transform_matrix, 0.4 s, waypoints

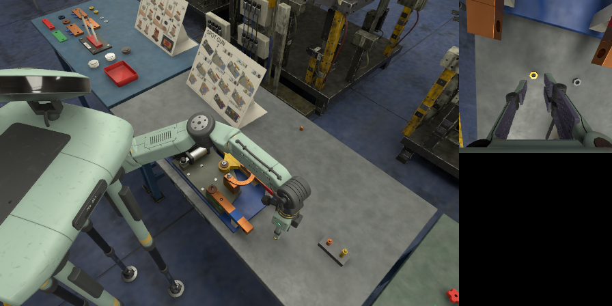R 209 -623 64, 1 1 -100, 94 -35 0, 31. Base. Camera -237 -572 1005, 60 17 -79, 28 -96 0
matrix: 0.346 0.938 0.005 0.209 0.938 -0.346 0.008 -0.623 0.009 0.002 -1.000 0.064; gripper: 0.031
base: 0.000 0.000 0.000

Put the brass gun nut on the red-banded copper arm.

matrix: 0.718 0.696 0.001 0.208 0.696 -0.718 -0.005 -0.617 -0.003 0.004 -1.000 0.019
